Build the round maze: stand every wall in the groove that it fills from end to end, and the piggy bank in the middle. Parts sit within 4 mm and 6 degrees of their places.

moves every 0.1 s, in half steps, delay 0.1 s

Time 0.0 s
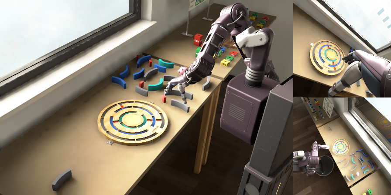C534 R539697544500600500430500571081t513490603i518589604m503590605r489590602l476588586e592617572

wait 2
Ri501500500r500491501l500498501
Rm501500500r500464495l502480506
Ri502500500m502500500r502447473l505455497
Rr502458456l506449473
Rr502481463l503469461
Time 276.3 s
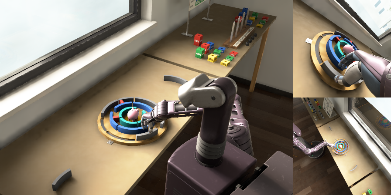C534 R508744544496600502451497587029t512518604i520560605m506559605r492533554l482531550e583679503

R427488444499488498500r499500501e454498507
R418486436499488498500l500501500
R416486434500488500500l500501500
R415488433500488500500
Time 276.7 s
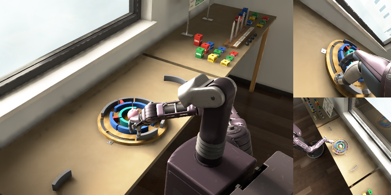C534 R492741532497600501444497583029t512519605i520560605m505560605r491533555l482532550e572680505

R415490433499486498500
R416492434499486498500e427504494
R416494434500486500500e427502491
R416496434502488499500e425506485
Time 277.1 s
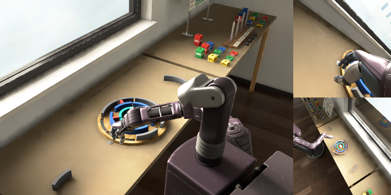C534 R474740519498600500436498577029t512519605i520560605m505560605r491533555l482533550e557681503

R418500436502488499500e421506480
R418500436500488500500e424508475
R416502434500488500500e425508469
R418506433499488498500
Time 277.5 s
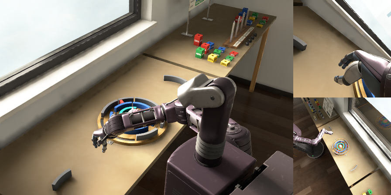C534 R457740506498600500430499571029t512519605i520560605m505560605r491533555l482533550e540683498

R416508434500486500500
R419508435500486500500
R419508435500488500500
R419510435500488500500
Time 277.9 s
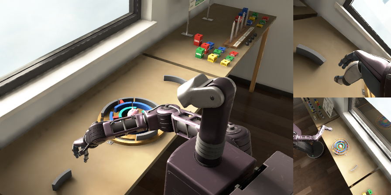C534 R439742493499600499423500564029t512519605i520560605m505560605r491533555l482533550e524685488

R422512438502488499500e425500430
R442520452502490499500e440502438
R463524468
R483520486
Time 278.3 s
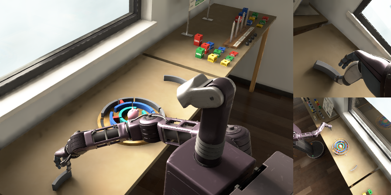C534 R426746483501600500419501559029t512519605i520560605m505560605r491533555l482533550e511686475

R495508494
R499502498500498503500
hold
R502498499500500500500
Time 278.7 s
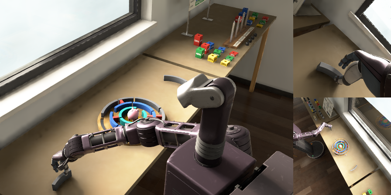C534 R425748482500600500419500558029t512519605i520560605m505560605r491533555l482533550e511687474

R500498497
hold
hold
hold
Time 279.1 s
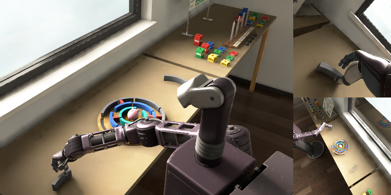C534 R425748482500600499419500558029t512519605i520560605m505560605r491533555l482533550e510687473

hold
hold
R503498497
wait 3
R500518500t500506500i500495500m500496501
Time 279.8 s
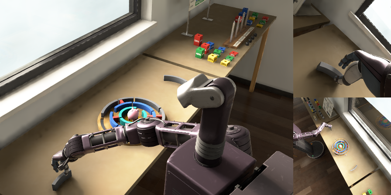C534 R426747482500600500419500558029t512519605i520560605m505560605r491533555l482533550e511687474

R500534500503498500500
R502532499t500506500i500494500m500495500
R502516499t500506500i500494500m500494500
R502506499t500505500i500494500m500494500
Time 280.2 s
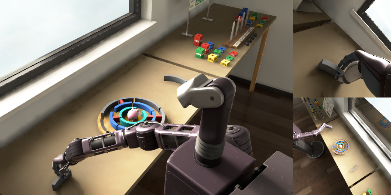C534 R426753483500600501418500558017t513525605i520554606m505555605r491533555l482533550e510690471

Rt500506500i500494500m500494500
R500502497t500501500i499499500m500494500
Rt501507498i499497499m500497499l500500499
Rt501513495i499494497m500496497r500501498l500500498
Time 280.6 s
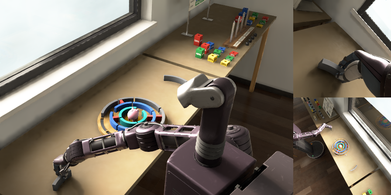C534 R426753483500600501418500558011t512527606i520550606m505550607r491533555l482533550e510690471

Rt502518493i499492497m499494496r500500497l501500498
Rl501500498
Rl502498499
Rm500493497
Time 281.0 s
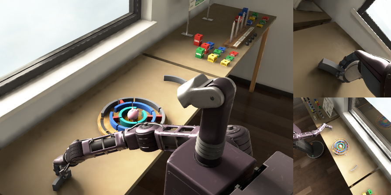C534 R426754483500600501418500558009t512529604i521550605m505551605r491533552l482533548e510690471

Rt502515495
Ri498492497l501499501
hold
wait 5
R502498499498500501500
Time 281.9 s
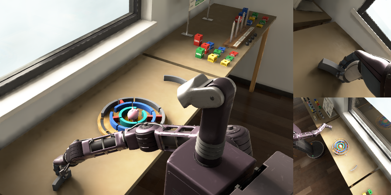C534 R426754483500600501418500558009t512529604i520550605m505551605r491533552l484530549e510690471

R502494499
R503488497
R500478497500498500500
R502460499
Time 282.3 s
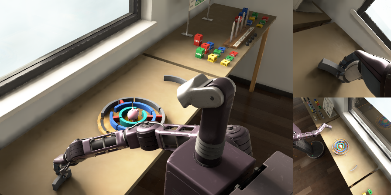C534 R426752483500600500418500557009t512529604i520550605m505551605r491533552l484530549e511689472

R500446497
R502460499
hold
hold
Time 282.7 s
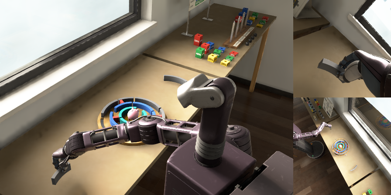C534 R426744483499600500418500557009t512529604i520550605m505551605r491533552l484530549e512686476

hold
hold
R517466499500496500500e517482530
R539440503500492500500e540466560
R569444510500484500500
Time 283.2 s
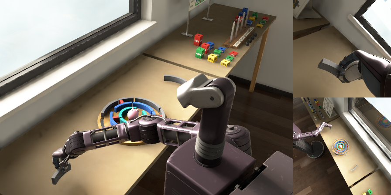C534 R428740483499600500417500555009t512529604i520550605m505551605r491533552l484530549e516683482

R592468514500478500500
R607480515500474500500
R608486514500472500500
R607492512499472498500
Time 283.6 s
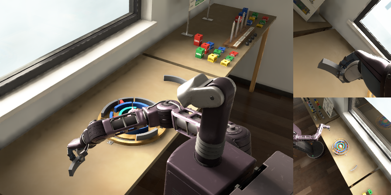C534 R447733486499600500409499542009t512529604i520550605m505551605r491533552l484530549e536681497

R608496514499472498500e608484545
R608502514500474500500e609480537
R608506514500474500500
R607512512499472498500
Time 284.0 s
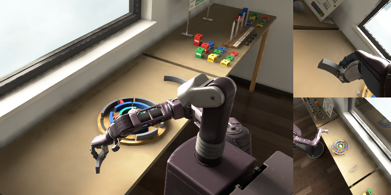C534 R469733489498600501403498524009t512529604i520550605m505551605r491533552l484530549e559677505

R598512511499474498500
R577512508498480501500
R552508506500488500500
R525504502499494498500
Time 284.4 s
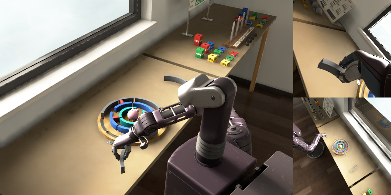C534 R487736492498600500400498508009t512529604i520550605m505551605r491533552l484530549e575676505

hold
hold
hold
R500500497
